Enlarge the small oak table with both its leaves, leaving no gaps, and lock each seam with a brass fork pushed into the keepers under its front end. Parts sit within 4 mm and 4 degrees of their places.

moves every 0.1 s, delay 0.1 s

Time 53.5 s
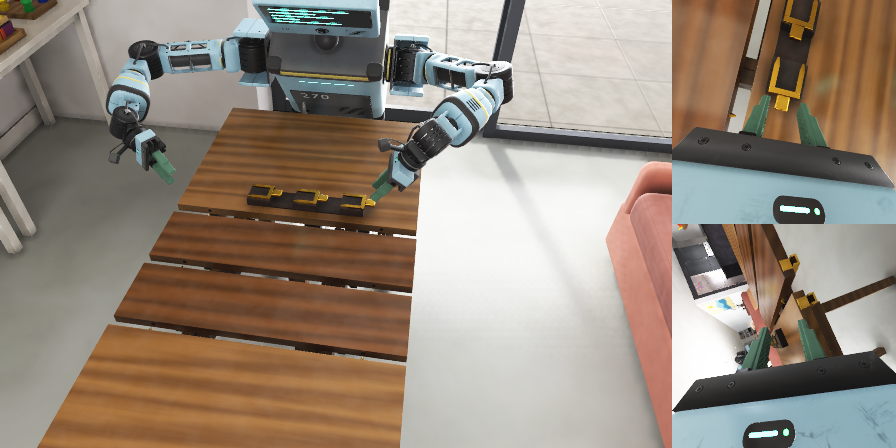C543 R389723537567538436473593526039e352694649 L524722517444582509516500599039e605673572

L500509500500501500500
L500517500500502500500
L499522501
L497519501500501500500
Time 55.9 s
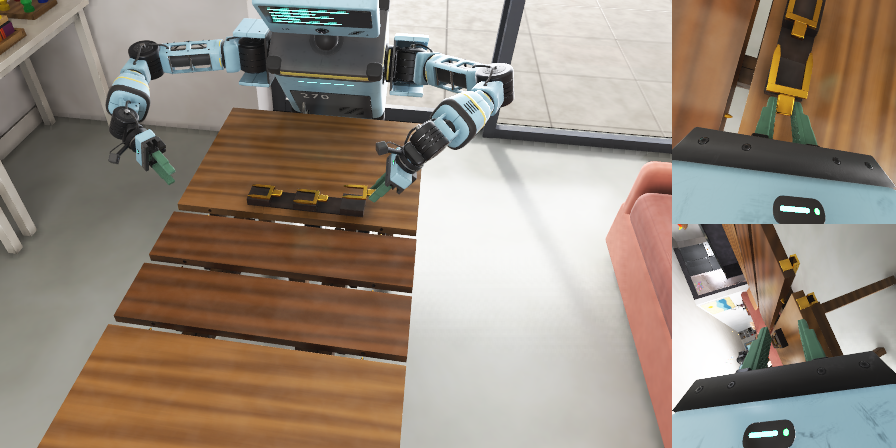C543 R389723537567538436473593526039e352694649 L524724518444582506510500599021e606675572

L513495504501477501500e525505519
L515496504501475501500e524507519
L515497504500474500500e522510518
L515498504500474500500e520511517
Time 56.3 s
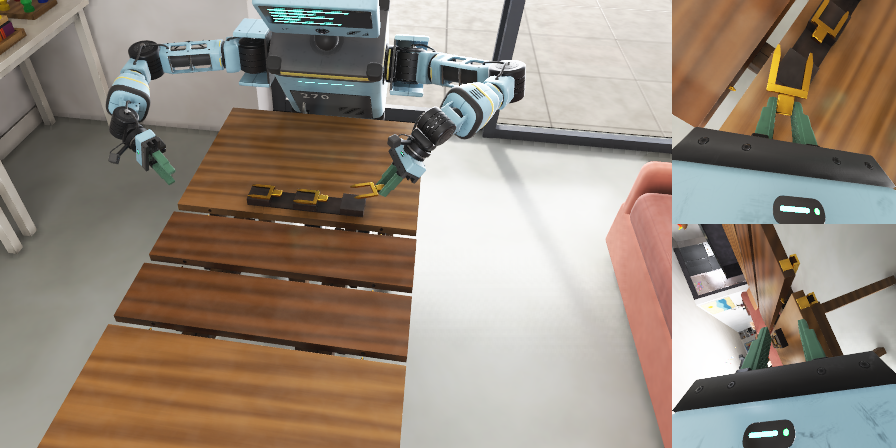C543 R389723537567538436473593526039e352694649 L529721519444582486475500597021e615676580

L515498504501474500500e516511514
L516497504501474500500e513507513
L516498505501475500500e511507511
L517497505501474500500e510504511
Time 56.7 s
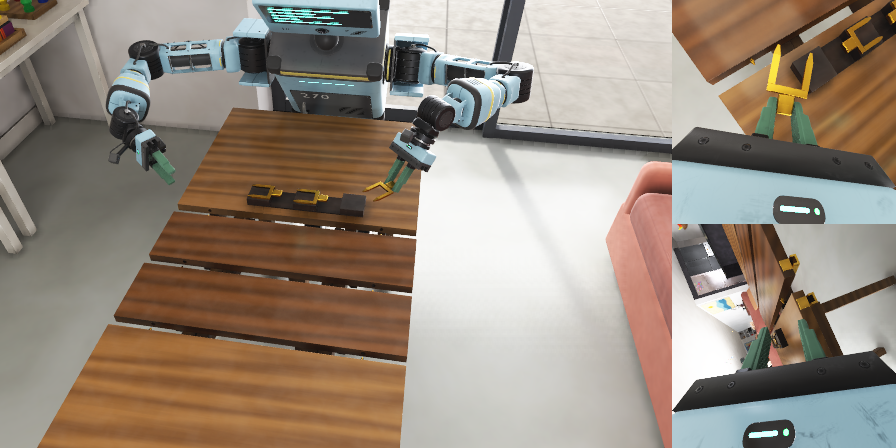C543 R389723537567538436473593526039e352694649 L536720521455582465439500580021e623680586

L516498505501476500500e507499509
L514499504500479500500e504501505
L511499503500483500500e502504502
L506499502500490500500e501504500
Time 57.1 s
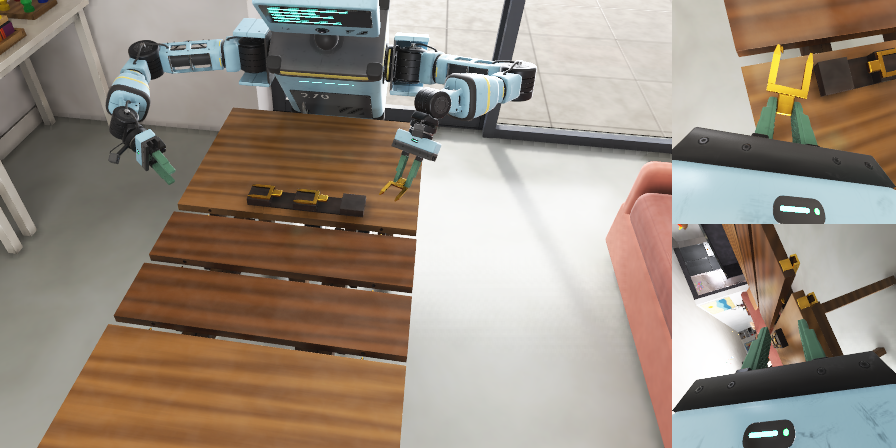C543 R389723537567538436473593526039e352694649 L543719523469582452416501554021e626681590

L502500501500496500500e500501500
hold
hold
L500499500500500500500
hold
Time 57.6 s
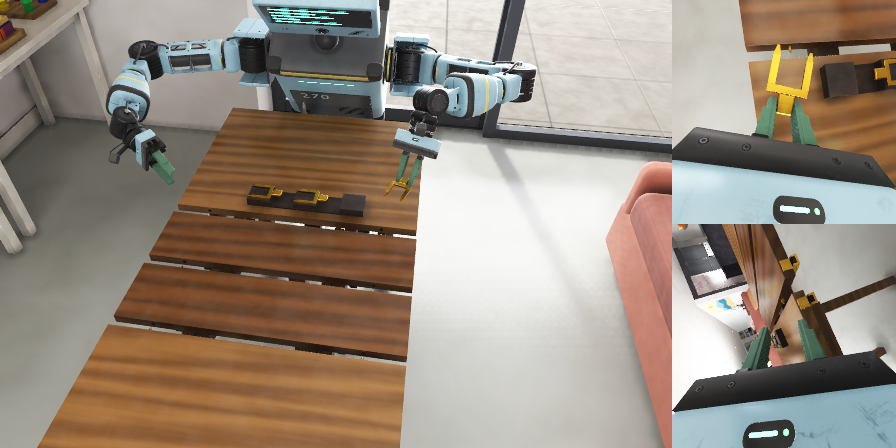C543 R389723537567538436473593526039e352694649 L544719523472582450413500549021e626682590

hold
hold
R500498500 L500498501
R500491500e501498501 L500491501e500505498
R500483501499500500500e501494502 L501483501e498506498
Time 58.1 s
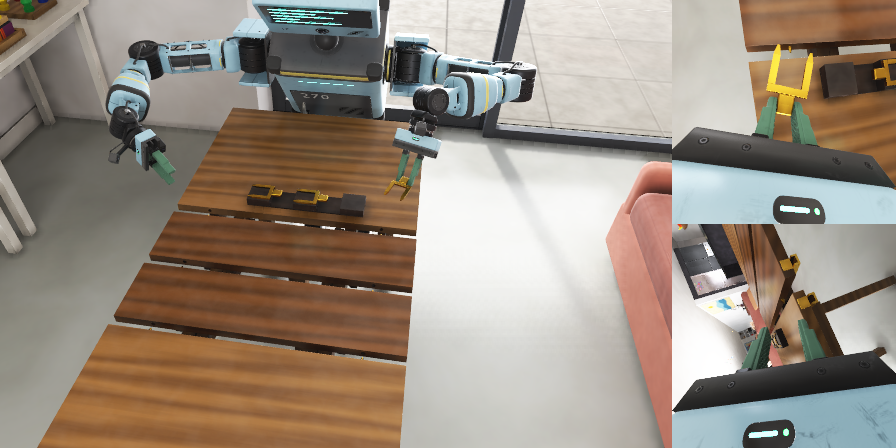C543 R389723537567538436473593526039e352694649 L544718523472582450413500549021e626682590

R500478501e502490502 L501478500499499500500e497501498
R500475500e502487501 L500475500e496495498
R500477500e502485500 L500477500e496491499
R501479500e502485500 L500479500e497489500
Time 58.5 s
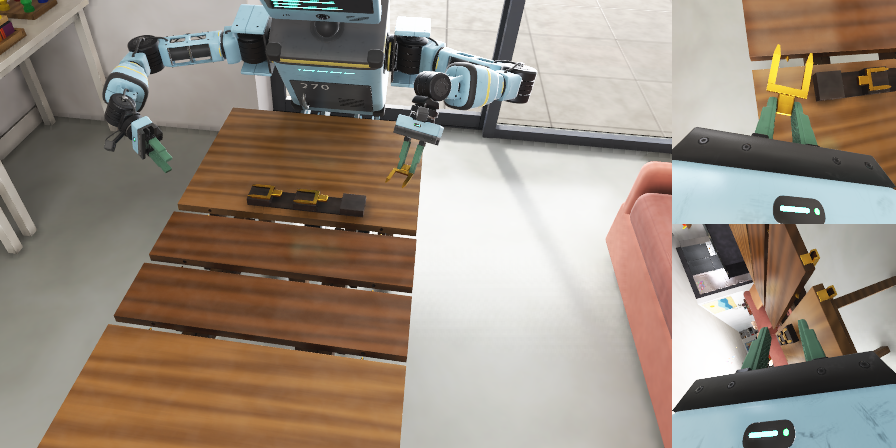C543 R389712537567537435473593525039e352690650 L544708523473581449412501548021e625682589

R500480500e502485500 L500479500e497489500
R500481500e502486499 L500481500e497489500
R500483500e502487499 L500482499e497490500
R500481499e502487499 L500480499e496490499
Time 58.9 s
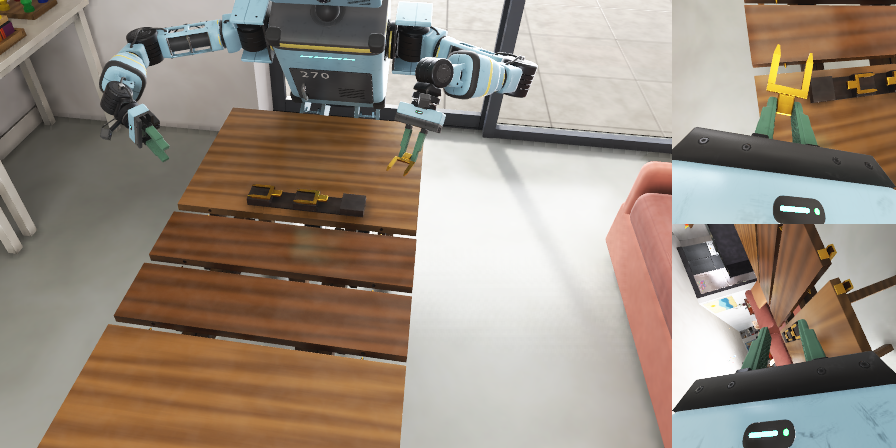C543 R389703537567537436473593525039e353684650 L544699523472581449412500548021e624678589

R499481499e502487499 L500481500e496491499
R500483500e502489499 L500483500e496493499
R500486500e502491499 L500485500500501499500e495495499
R500490500e503492499 L500489500e495496500
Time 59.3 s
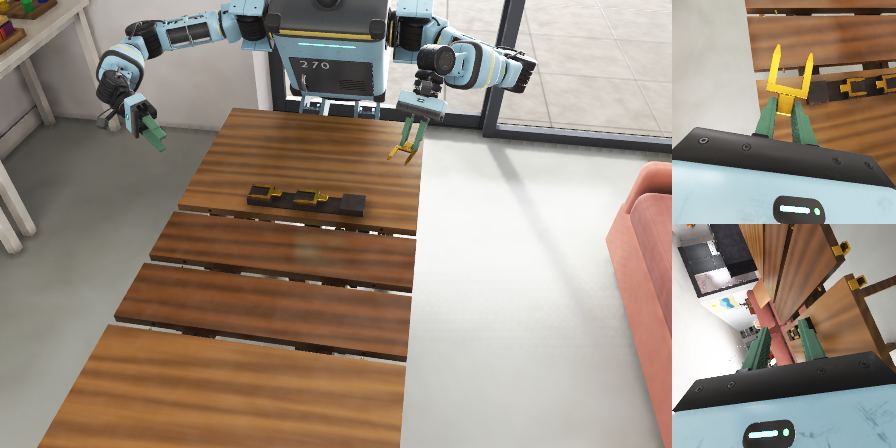C543 R389695537567537436473593525039e354678650 L544691523472582449412500548021e622674589

Re502498499 L500495499500500500500e496502500
L500500500e499505500
hold
hold
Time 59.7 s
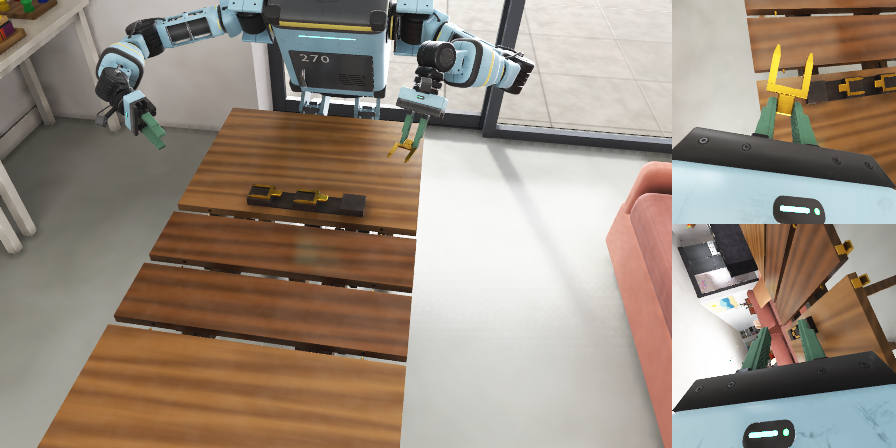C543 R389694537567537436473593526039e355677649 L544690523473582450413500548021e620674589

L500498500
B499500500
B497498504
B492494512
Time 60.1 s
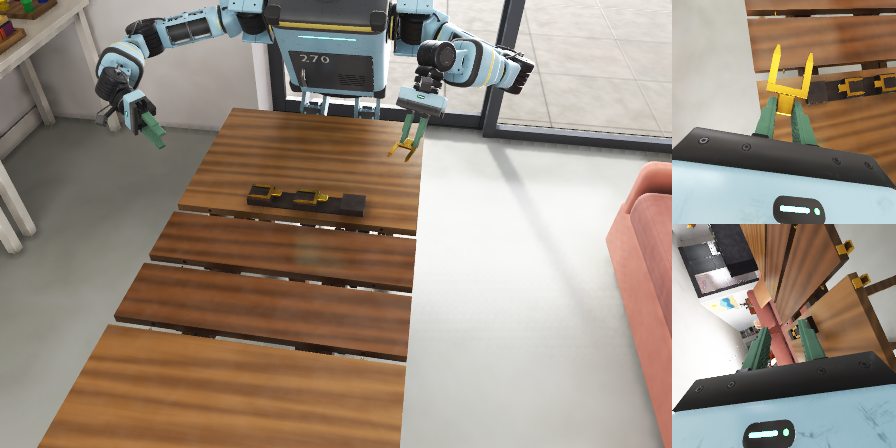C543 R389694537567537436473593525039e355677650 L544689523473582450412500548021e620674589

B485490521
B479485529
B474481537
B469477545
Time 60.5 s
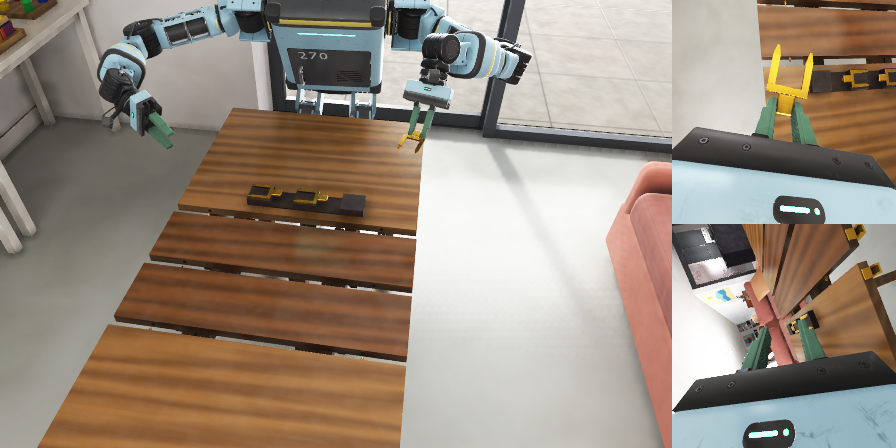C543 R396693537571537441471593523039e353677648 L551689535476582448409500542021e622674602

B464473553
B460469559
R499499501500500500500 B456466564
B454464568
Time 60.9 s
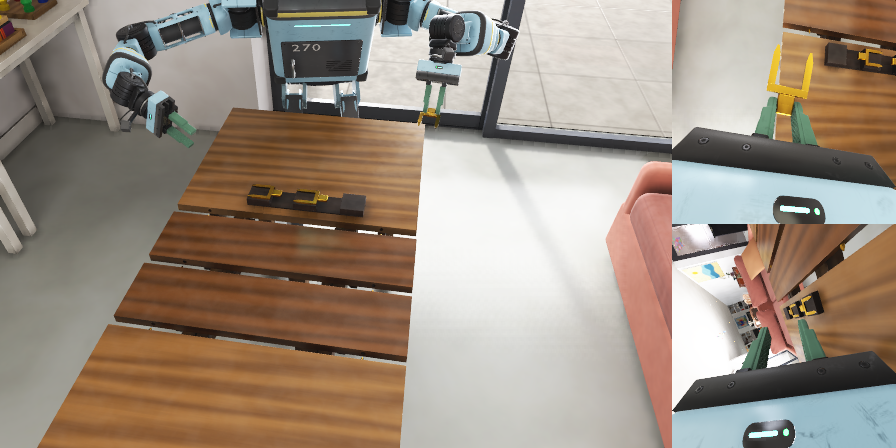C543 R410693539580537454468593518039e350677641 L564689563485582444403500526021e622674639

B452462571
B450461575
B448459578
B448459578
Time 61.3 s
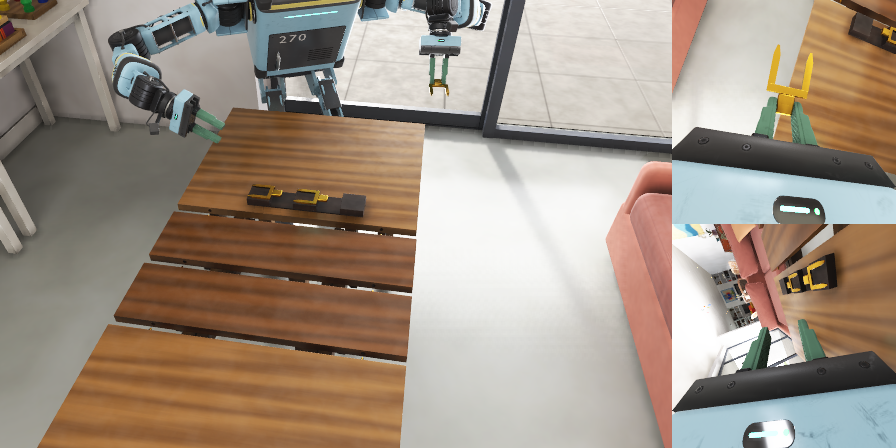C543 R429693546589537473464593511039e347677632 L573689603498582443400500504021e613674690

B448459577
B449460575
B451461573
B454463569
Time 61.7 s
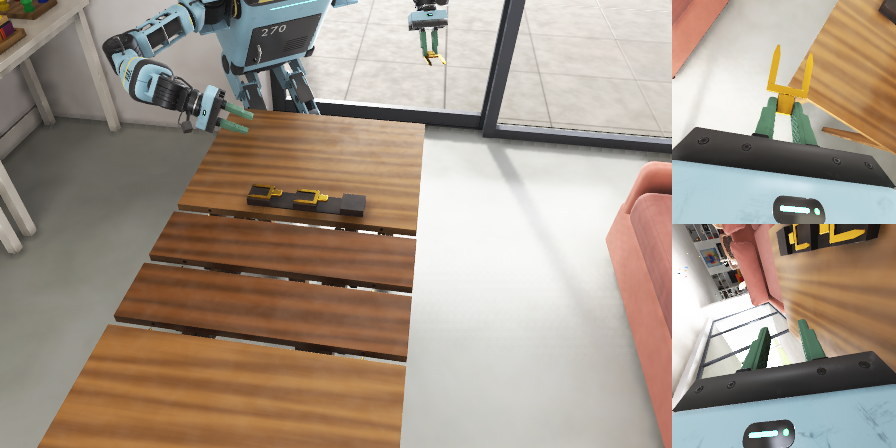C543 R445693557593537494463593502039e346677622 L572689647512582444402500480021e591674741

B457466564
B460470559
B463473554
B468476547
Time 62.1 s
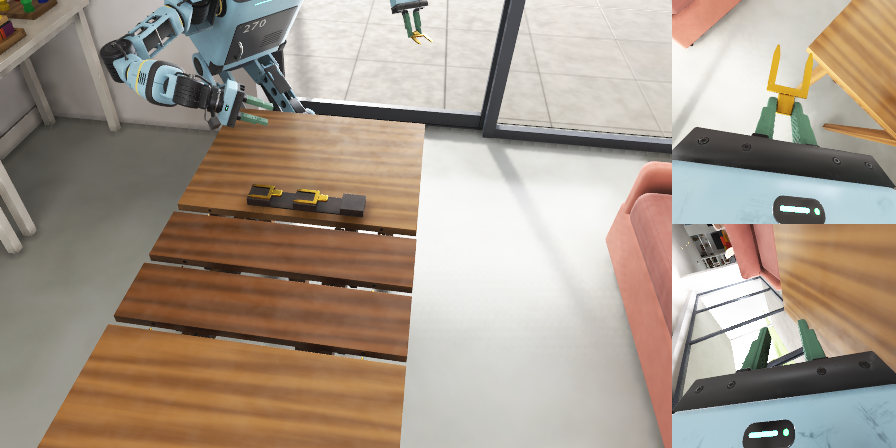C543 R457693569592537512463593495039e347677613 L564689682522582447408500462021e564674778

B474480538
B479485530
B484489522
B491494513
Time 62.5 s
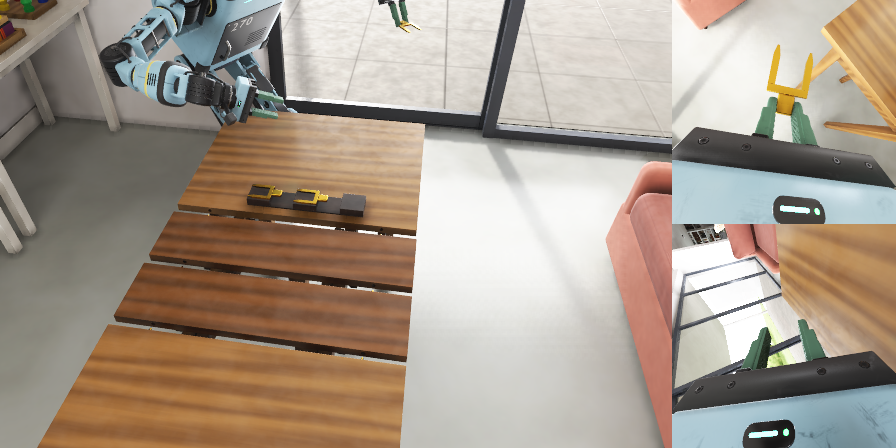C543 R463693577590537523464593491039e349677607 L556689700528582450413501452021e543674799

hold
B500499501
hold
B499497501
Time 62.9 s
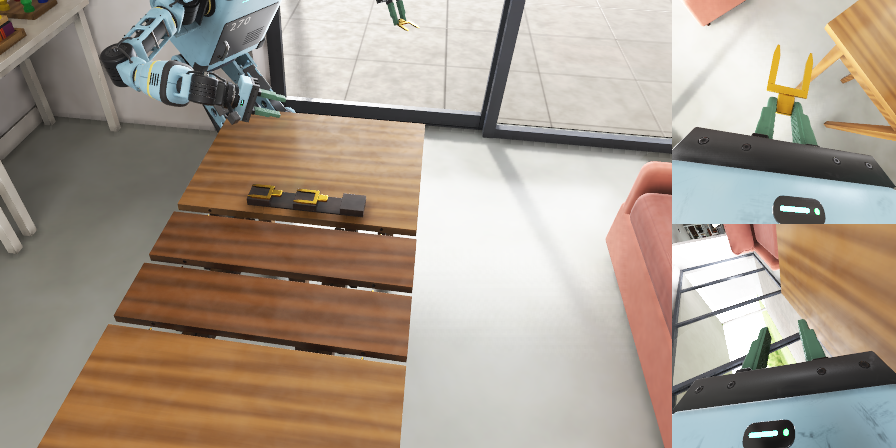C543 R464693578590537524464593490039e349677606 L556689703529582450413500450021e539674802

B499495501
B499493502
B499492502
B499492502
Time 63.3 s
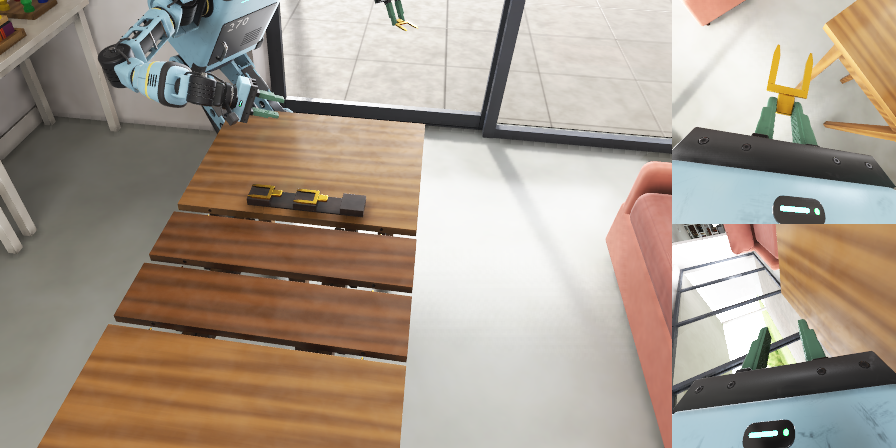C543 R463693576590537524464593490039e348677605 L554689702529582450413500450021e537674801

B498491503
B498489503
B498488503
B498486504
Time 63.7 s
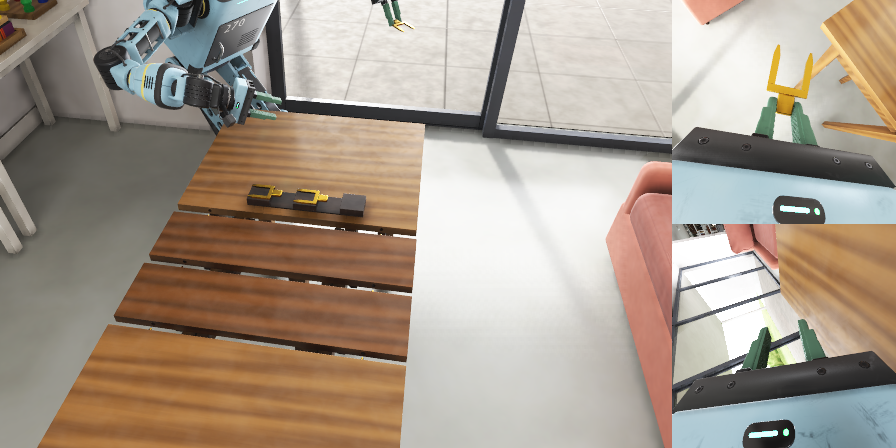C543 R461693574589537525464593490039e346677602 L551689700530582451414500449021e534674800

B498485504
B498484504
B498483505
B498482505
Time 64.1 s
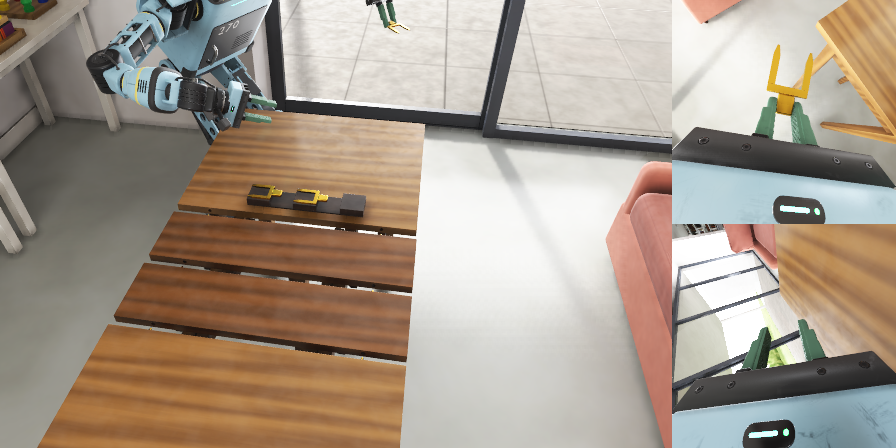C543 R458693570589537526464593489039e343677597 L546689698530582451415500448021e528674797

B498481505
B498480505
B497478506
B497477507
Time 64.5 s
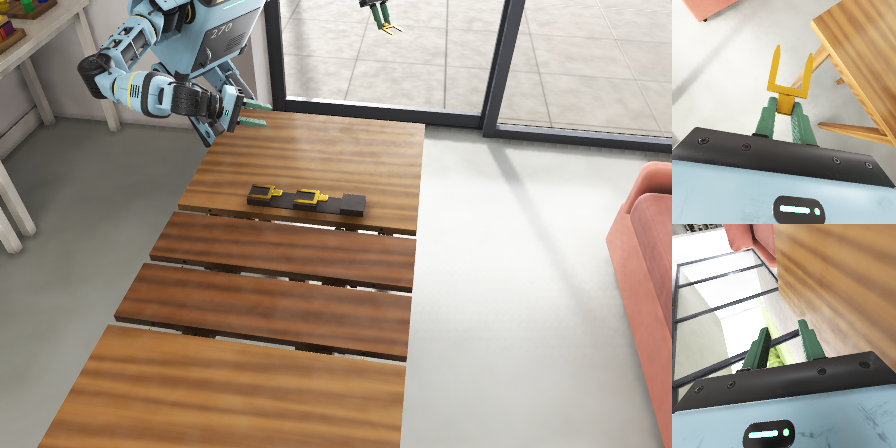C543 R454693565589537528465593489039e340677590 L541689694531582452415500447021e521674793

B497476507
B497475507
B496475507
B496474507
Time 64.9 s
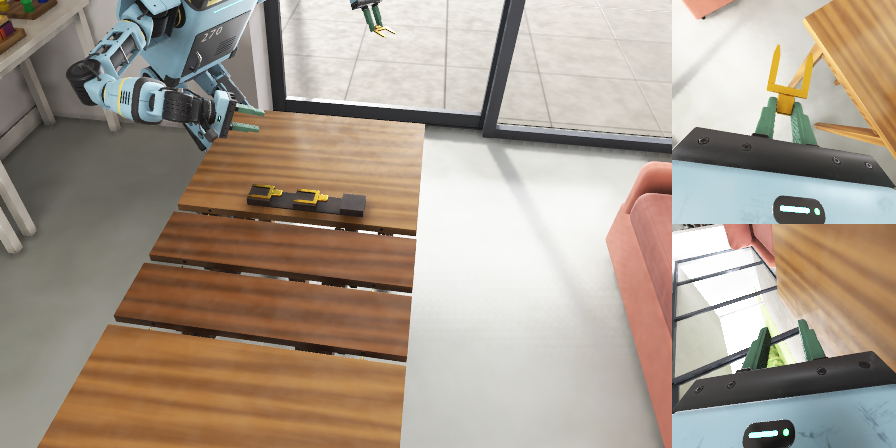C543 R450693559588537530465593488039e335677581 L534689690532582452417500445021e512674788

B497472507
B497471508
B496470508
B496470508
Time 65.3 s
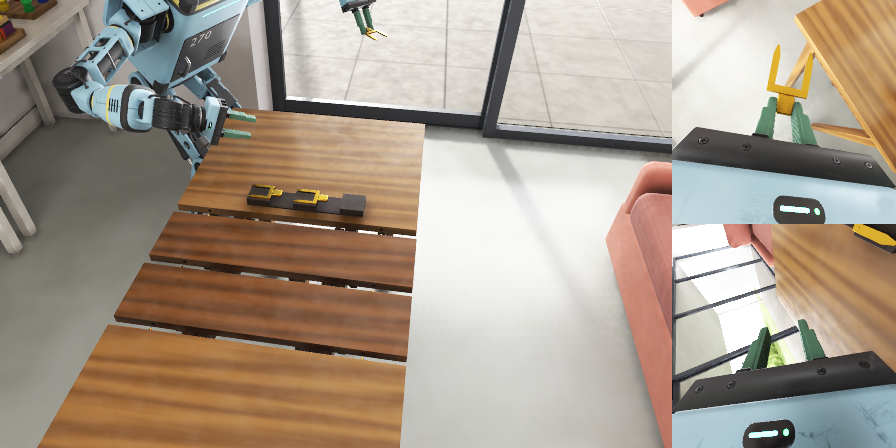C543 R445693551587537532465593487039e330677571 L526689684533582453418500443021e502674782

B496469508
B496468509
B496467509
B496466509
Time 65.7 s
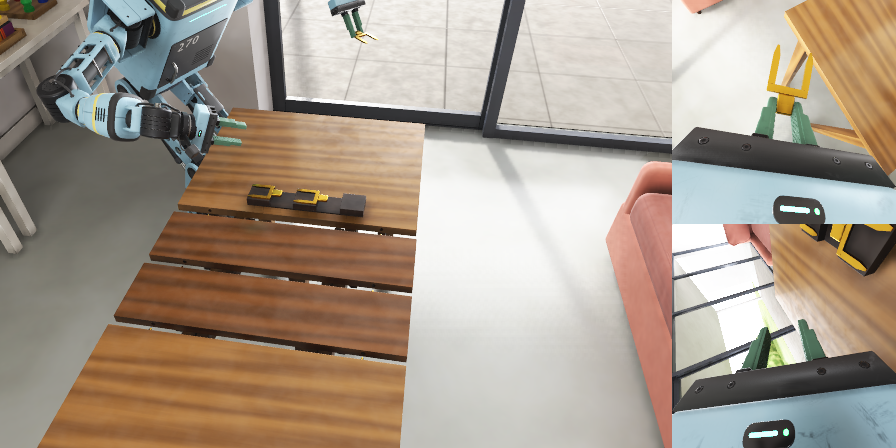C543 R440693543586537534465593486039e324677560 L517689678534582454419500441021e491674775

B495465510
B495465510
B496465510
B496464510
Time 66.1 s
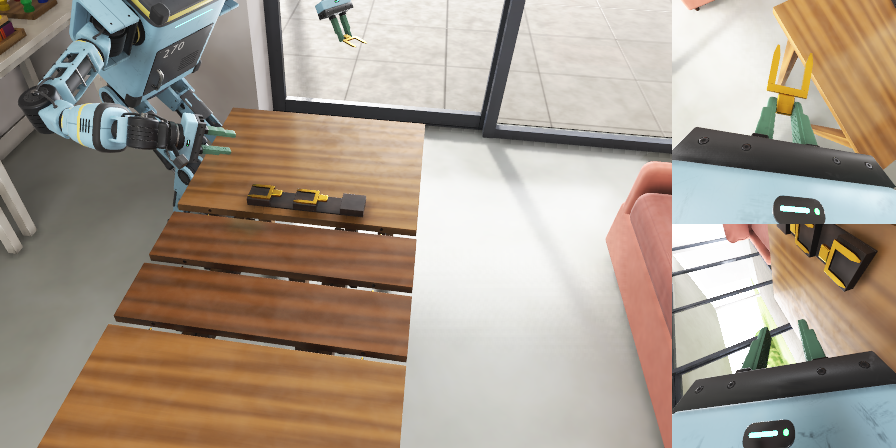C543 R434693533585537536466593485039e318677547 L508689671536582455421501438021e479674767

B495464510
B495462510
B495462510
B495462510
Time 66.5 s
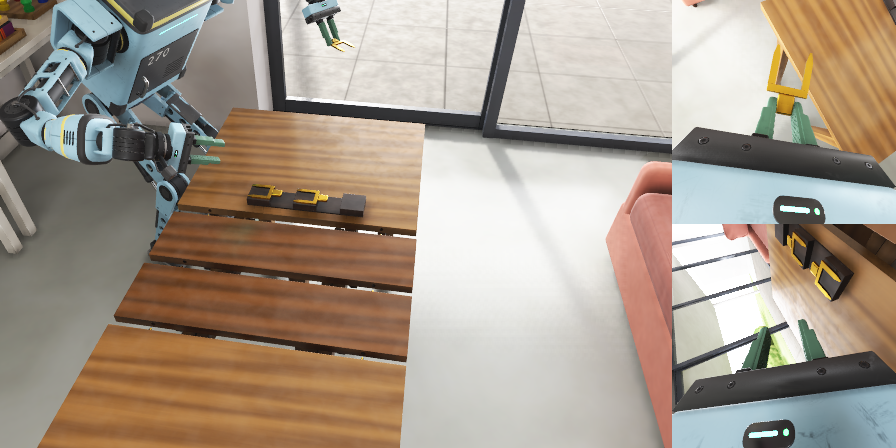C543 R429693523584537539466593484039e312677533 L498689663537582456423500436021e466674758

B496462510
B496461511
B495461511
B495460511
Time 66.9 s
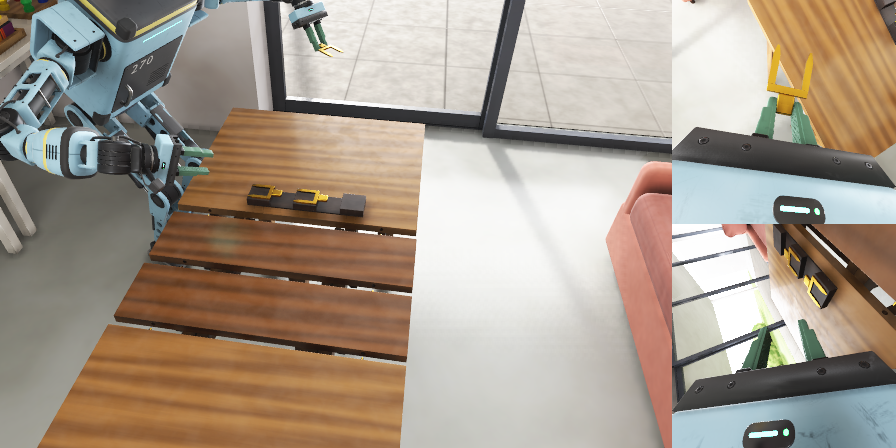C543 R424693512583537542467593483039e307677518 L488689654539582457425501433021e453674748

B495459511
B495460511
B495460511
B495460511
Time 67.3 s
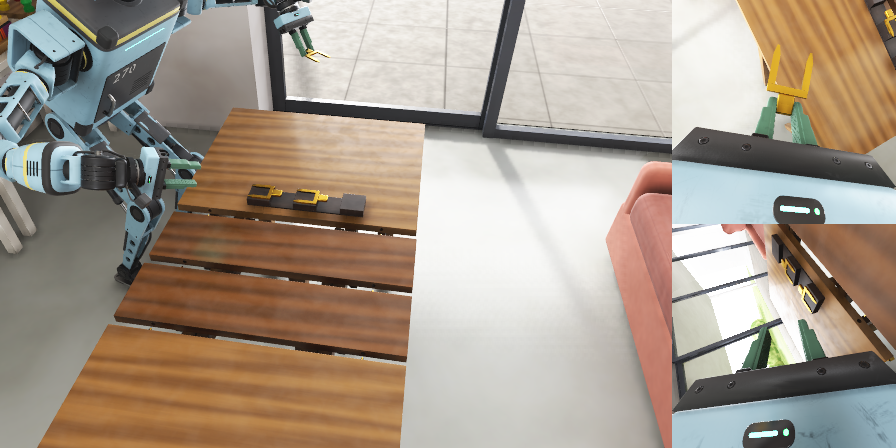C543 R419693501581537545468593482039e302677503 L478689644540582459428501431021e440674738

B495460511
B495459511
B495458511
B495459511
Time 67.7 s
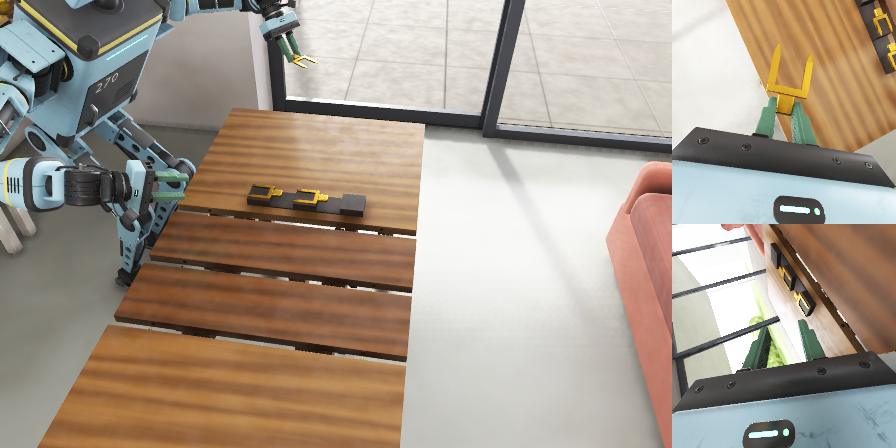C543 R414693489580537547468593481039e297677487 L468689634541582460430500428021e427674727

B495460511
B494460511
B495460511
B495460511
